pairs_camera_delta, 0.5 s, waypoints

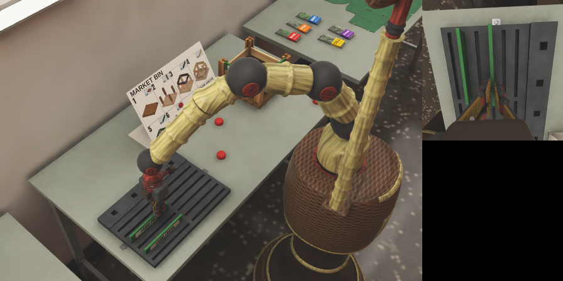R -189 250 1693, 0 66 75, -77 -48 43, 7. Base. Camera 2306, 0 -67 -75

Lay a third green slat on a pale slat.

position x=+4 y=-60 z=-53 rotation rx=-0.2 ry=+1.6 rz=+1.4 grip=-7 | base forward=+0 left=+0 turn_left=+0.0
